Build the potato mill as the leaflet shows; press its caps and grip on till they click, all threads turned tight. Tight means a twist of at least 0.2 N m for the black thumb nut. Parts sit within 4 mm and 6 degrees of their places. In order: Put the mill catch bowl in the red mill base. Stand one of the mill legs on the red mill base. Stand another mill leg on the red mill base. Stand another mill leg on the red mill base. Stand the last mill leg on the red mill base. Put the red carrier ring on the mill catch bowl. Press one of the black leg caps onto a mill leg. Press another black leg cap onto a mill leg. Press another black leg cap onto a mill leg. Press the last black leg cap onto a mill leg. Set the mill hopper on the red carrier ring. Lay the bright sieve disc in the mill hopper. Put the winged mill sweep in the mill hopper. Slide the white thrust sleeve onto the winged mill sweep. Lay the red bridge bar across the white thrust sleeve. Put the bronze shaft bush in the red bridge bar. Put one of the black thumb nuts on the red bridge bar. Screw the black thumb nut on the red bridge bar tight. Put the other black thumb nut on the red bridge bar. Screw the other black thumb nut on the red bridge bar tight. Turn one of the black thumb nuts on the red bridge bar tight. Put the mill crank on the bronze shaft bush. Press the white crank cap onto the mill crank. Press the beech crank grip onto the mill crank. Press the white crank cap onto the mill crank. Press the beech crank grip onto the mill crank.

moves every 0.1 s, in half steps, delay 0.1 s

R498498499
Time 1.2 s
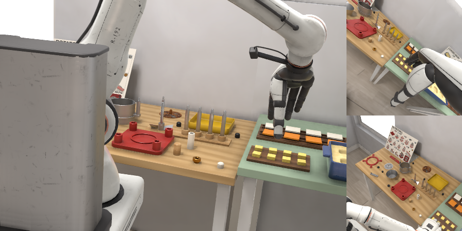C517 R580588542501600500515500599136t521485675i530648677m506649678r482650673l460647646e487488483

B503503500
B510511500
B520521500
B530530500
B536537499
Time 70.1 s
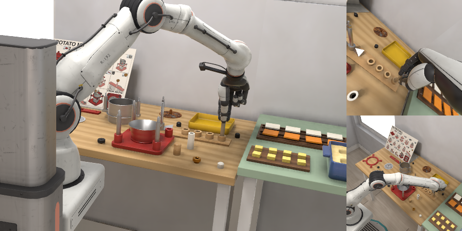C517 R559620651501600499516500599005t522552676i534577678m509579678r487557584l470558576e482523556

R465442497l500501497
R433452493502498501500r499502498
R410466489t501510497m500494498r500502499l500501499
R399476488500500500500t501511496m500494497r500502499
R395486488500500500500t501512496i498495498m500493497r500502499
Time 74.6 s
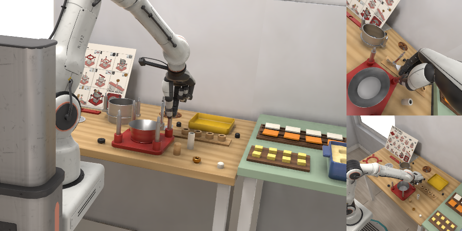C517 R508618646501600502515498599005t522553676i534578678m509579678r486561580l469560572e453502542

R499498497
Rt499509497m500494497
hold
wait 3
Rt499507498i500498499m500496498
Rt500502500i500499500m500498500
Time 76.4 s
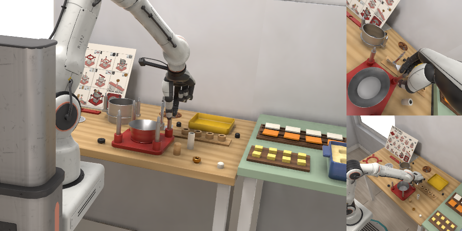C517 R509618646501600502515498599024t522544677i533589678m509590679r486558589l469556580e453502542

R499496497l501500502
R501484498r500500502l501500502
R500468500r500500502
R498454499
R498450499
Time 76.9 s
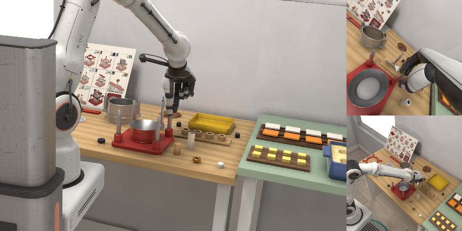C517 R509614646501600502515498599024t522544677i533589678m509590678r486557594l470556584e452501541

R499456497
R499470497
R498484499
R500494500
hold
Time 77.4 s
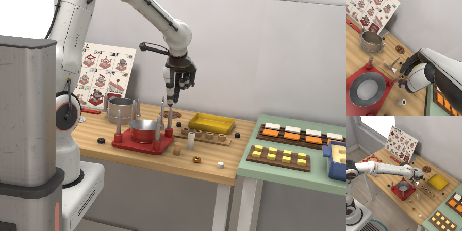C517 R508605646501600502515498599024t522544677i533589678m509590678r486557594l470556584e449500537

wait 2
Rt500493501i500509502m499495497
Rt499476503i497528504m498479480
Rt499456502i493544502m499471454
Rt500452498i494546497m501479439
Rt501464495i492530494m502495454
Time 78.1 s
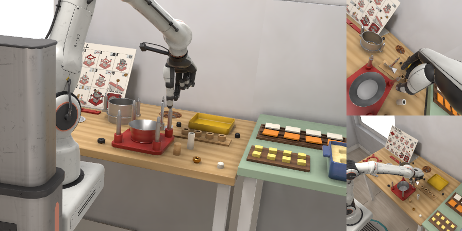C517 R509605646501600502515498599052t521520680i531618683m507567653r486557594l470556584e449500538

Ri494514496m501502477
Rm500502493
hold
Rm500500499
hold
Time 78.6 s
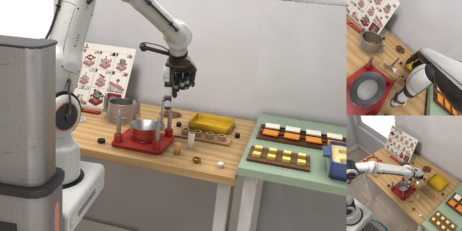C517 R509605646501600502515498599100t522484675i522648676m509562606r486557594l470556584e449500538

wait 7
R471486503t500510502i500488502
R442476507499500502500t500516502i500482502
R415482510499502502500t500515501i500483501
R400496512498502504500t499510500i499487500
R391506511498502504500t499510499i499487500
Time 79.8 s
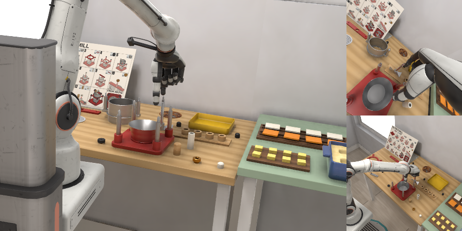C517 R495603648500600502516498599074t522500677i522629678m509562606r486557594l470556584e444498534

R390510513498502504500t500511500i500487500
R390514513498502504500t500511500i500488496
R390516513500502504500t500511500i500488488
R390518513499502506500t500510497i501488480
R390518513t500509494i502489484
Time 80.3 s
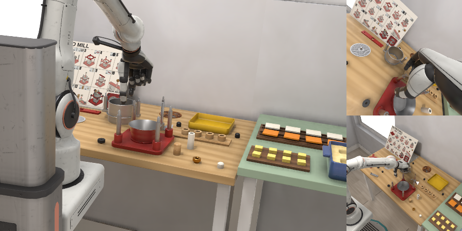C517 R465607651497600500519501598046t521517677i521607669m509562606r486557594l470556584e437496530

R390520513500502504500t501509487i503490491
R393520512499502506500t501508484i501496498
R393522512499502506500i501496500
R393524512499502506500t501507491i500498500
R390526513499502506500t500504499i500499500
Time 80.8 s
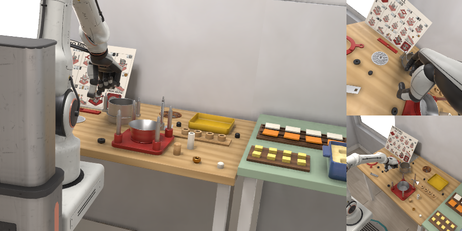C517 R435613655494600498521503598027t522530658i524596657m509562606r486557594l470556584e433497532

R392526514500502504500t500502501i500497499m500500498r500500498l500500499
R391528511500502504500t501499498i500499500m500500499r499500500l500500501
R394528510499502506500t501502497m500500501l500500501
R396528511499504506500i500501500m500500501r500500501
R398528512t501505499
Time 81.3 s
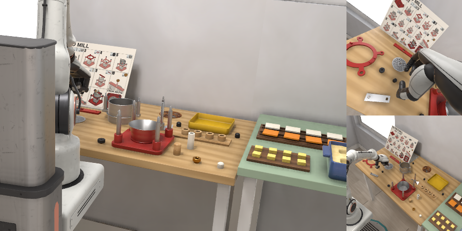C517 R406621658491600497523505597022t524534655i524594657m509562605r485557594l470556585e427499541

R396530511500502504500t500504499i500498499m500500499r500500499l501500499
R396530511499502506500t500503500i499500500m500500501r500500499l501500500
R398532512499502506500t500501500i500498500m500500499l500500499
R398534512500502504500i500501500m500500501r500500501l500499500
R401534510500502504500
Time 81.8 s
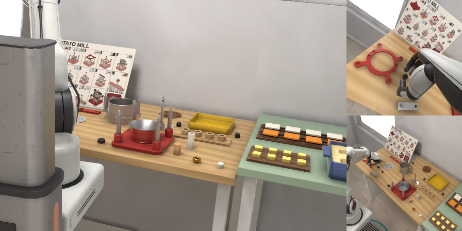C517 R376629662488599496525507597018t524539654i524593656m509562605r486557593l470556584e416504552

R406534510500502504500i500501500
R424534509500502504500
R439532508l500501500
R459526505
R475518500501500503500
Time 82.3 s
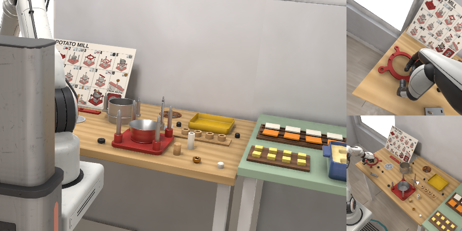C517 R354639665486599495527509596018t524539654i524595656m509562606r486557594l470555585e404513562

R491508500
hold
hold
hold
hold
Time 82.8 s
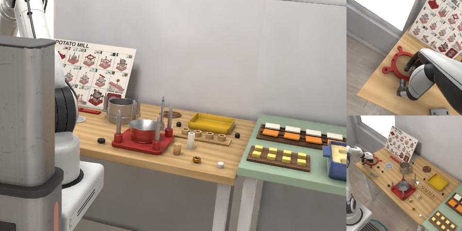C517 R352641665485599495527509596018t524539654i524595656m509562606r486557594l469556585e402515564

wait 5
R504498497
hold
hold
hold
R501500498
R503504499502502501500
R504506497
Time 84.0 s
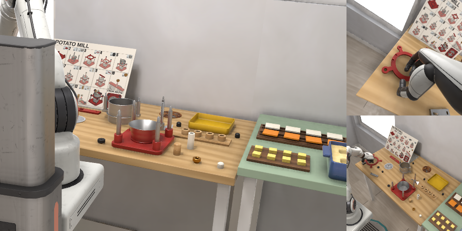C517 R352641665485599495527509596018t524539654i524595656m509562606r486557594l469556585e402515564

R504508497
R503508499
R503508499
R502508496
R502508496
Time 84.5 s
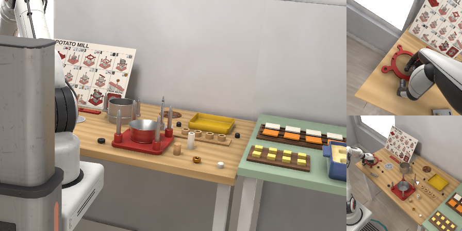C517 R353644665484599496527509596018t524539654i524595656m509562606r486557594l469556585e402516565

R501508498
R501506498
R501508498
R501508498
R501498498
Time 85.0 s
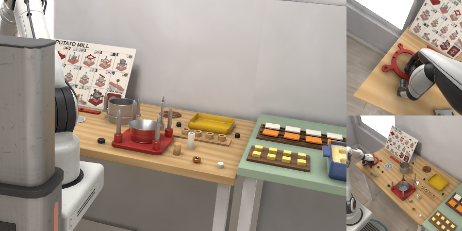C517 R353646665484599496527508596018t524539654i524594656m509562606r486557594l469556585e401517565

R502496496
Ri499501501
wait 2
Ri500500501
Rt500502500i500498500
Rt500505500i500495500
hold
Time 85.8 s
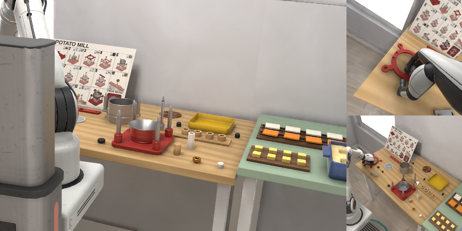C517 R353646665484599496527508596017t524540654i524594656m509562606r486557594l469556585e401517565

Ri500495500
Rt500502500i500495500
hold
Rt500502500i500495500
Rt500503500i500495500
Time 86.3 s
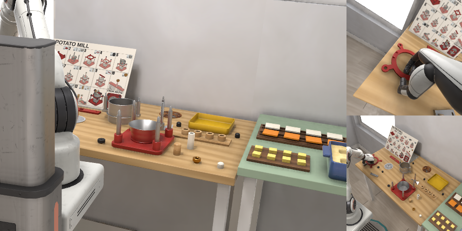C517 R353646665484599496527509596008t524545654i525587656m509561606r486557594l469556585e401517565

Rt500503500i500495500
Rt500504500i500495500
Rt500504500i500500499
Rt501502499i501497498m500500499r500500499
R499500497t501503498i501495497m500500497r500500497l501500498
Ri501495498m500500496r500500496l501500497
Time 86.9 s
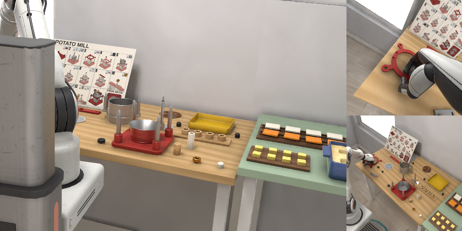C517 R353646665484599496527509596003t524548655i526583657m509562605r486557594l469556585e401517565

R501500498r500501497
Rm500500498r500501498l500500498
Rm500500498r500501498
R502502496
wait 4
Rt500505499i500494498m500500499r500500499l501501499
R502500496
Rt500506498i501493497m500500498r500500498l500501498
R502502496
Rt501507497i502492496
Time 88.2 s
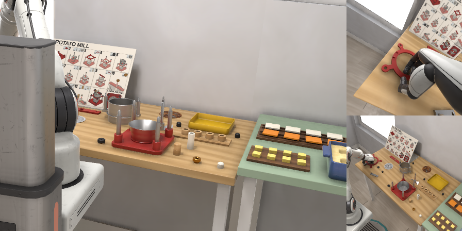C517 R353646665484599496527508596003t524548654i525582657m509562599r486558588l470557579e401517565

hold
Rt501508497i502490495m500501499r500501499l501500499
hold
Rt501509497m500500498r500501498
Rt501510496i502489494m500500498l500500499
hold
Rt501511496i502488494r499500499
R501500498
Rt501512495i502487493m500500499r500501499l501501499
hold
Rt501513494i502485492m500500498r500501498l501501499
hold
Rt502514494l500500499
R502500496499502502500t502515493i503484491m500501499l500500499
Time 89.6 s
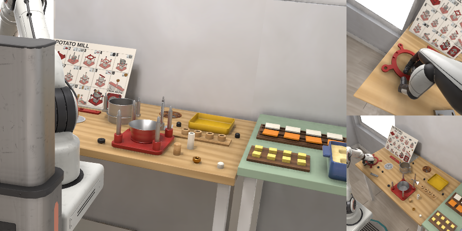C517 R353646665484599496527508596003t524548654i525582657m509562593r486560583l470558576e401517565

R502496496496502503500
R503488499493500501500t502516493i503483490m500501498r500501498l500500499
R504480502489500503500
R503472504486502504500t502517492i504482490l501501499
R503466504483502507500
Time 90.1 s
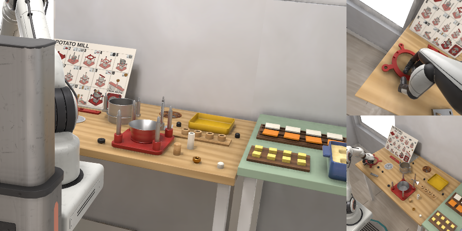C517 R353644665482598489528515595003t524548654i525582657m509564591r486560581l469558574e402517566

R503460504478500506500t502518491i504481488m500500499r499500499l501501499
R504456505476498507500
R503454506473498508500t502519491i501480488m500500498r500501498l500500499
R503450506469500510500
R503446506466500511500
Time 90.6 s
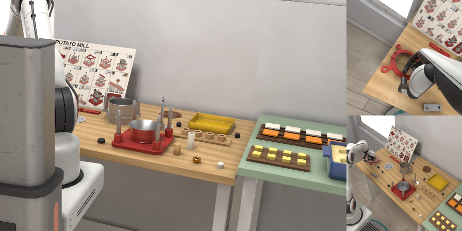C517 R353633665477592468526537589003t524548654i526582657m509564590r486561580l469559573e405518569

R503444506465500510500
R502442508464500512500
R503444506464500512500
R504446505466498511500
R504452502472498510500
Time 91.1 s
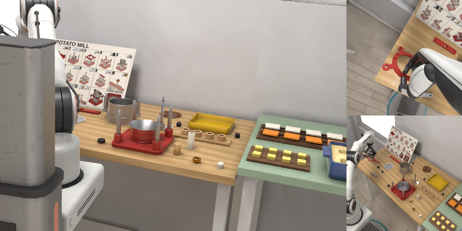C517 R353618665468574441521566572003t524549654i525582658m509564589r486561580l469559573e407529581

R504456502476500507500
R503460499484500505500i505479485
R501462498
R504466497
R504474497
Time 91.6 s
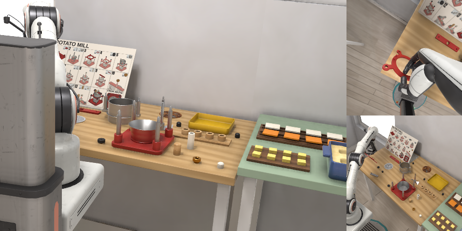C517 R352607665465564431518577562002t524550653i525583659m509564589r486561580l469559573e407540589

R504484497
hold
hold
R501496498
hold
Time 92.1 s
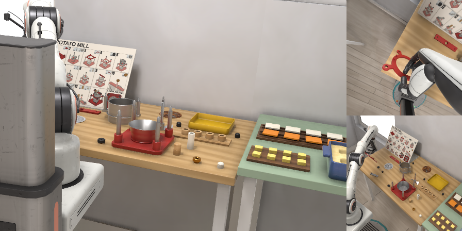C517 R353605665465563431518577561002t524550653i525583659m509564589r486561580l469559573e407540589

Rt502517493i505478484
hold
hold
Rl502498502
hold
